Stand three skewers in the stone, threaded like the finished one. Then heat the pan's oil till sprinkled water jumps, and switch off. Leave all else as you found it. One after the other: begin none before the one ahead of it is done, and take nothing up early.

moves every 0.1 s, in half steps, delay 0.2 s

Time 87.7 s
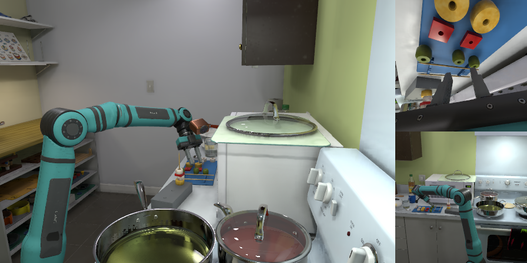C513 R497610551530579447587500549035

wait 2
R499508498
R499522498
R501538497
R501542497
R498538496
R497528497
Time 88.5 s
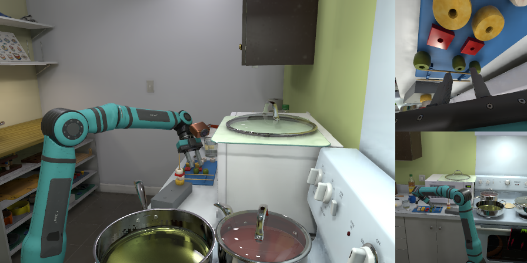C513 R498616550530579446587500549035

hold
R497504499
hold
hold
R499496498500500500488
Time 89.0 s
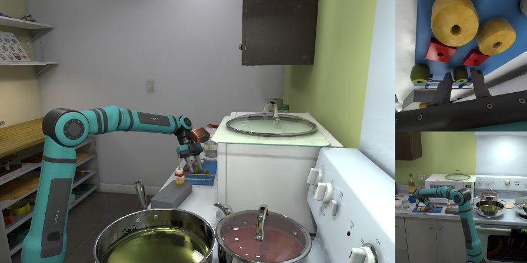C513 R498620550530579447587500549035

hold
hold
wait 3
R497484497
R497470497
R497446493500498500500
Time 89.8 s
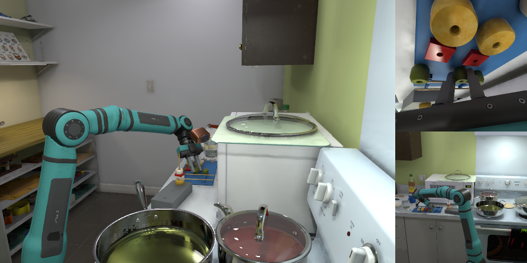C513 R498620550530579446587500549024

R495428485500492500500
R489416465500482500500
R482414445500470500500
R477416429502462499500
R475418424502458499500
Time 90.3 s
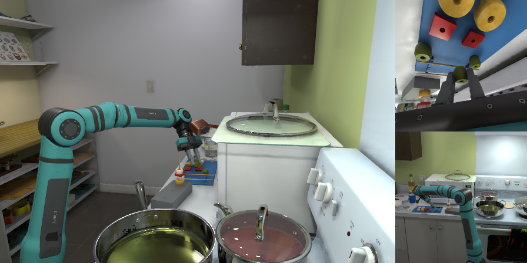C513 R497607547534579448583501555024

R474420422499456498500
R474420422499456498500
R474420422499456498500
R473420424502458499500
R472424423502460499500
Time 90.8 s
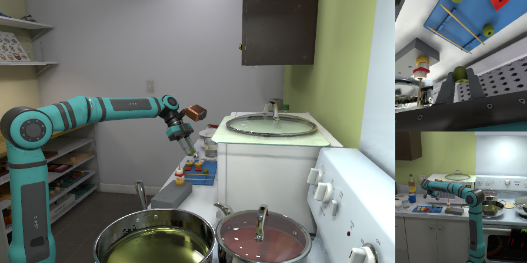C513 R492591532547579461564500577024

R472434423500464500500
R472452423499472498500
R473474429499484498500
R478490440
R482498455
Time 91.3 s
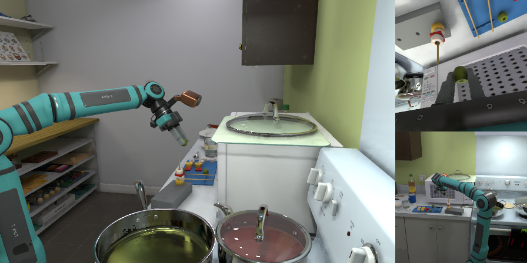C513 R486575513557579477537500593024

R489500476500500500500
R493498490
hold
hold
R498510501
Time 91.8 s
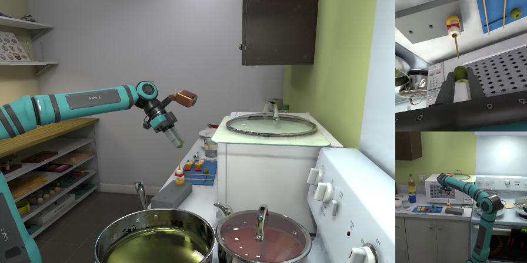C513 R483575506558579478535500594024

R496522502
R496528502
R496528500
R497524499
R497524499
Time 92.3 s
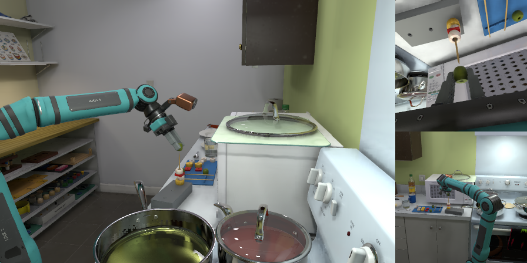C513 R483578506558579478535500594024

R498520501
R497520499
hold
R499506498
hold
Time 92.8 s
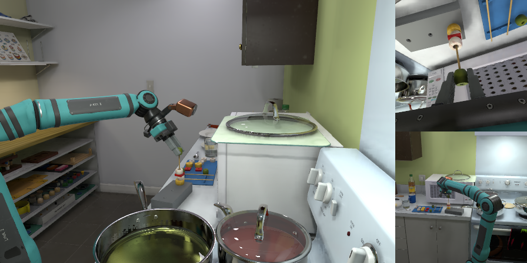C513 R483584506558579478535500594024

hold
R498500501500500500509
hold
R497498499
hold
R497490499
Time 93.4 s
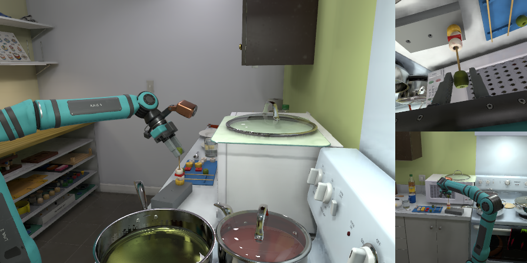C513 R483584506558579478535500594033

R497478499
R497458499
R497440499
R497440499502498505500
R498458501505494517500
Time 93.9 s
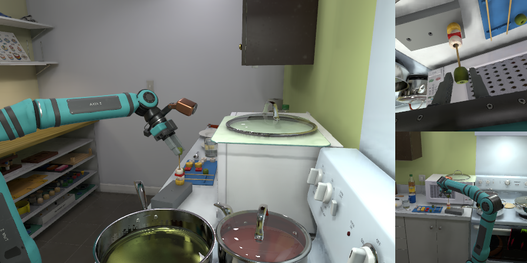C513 R483580506558579478535500594033

R497480499509492529500
R496496500510490537500
R494500501511490539500
R494502501512490541500
R494502501512490541500
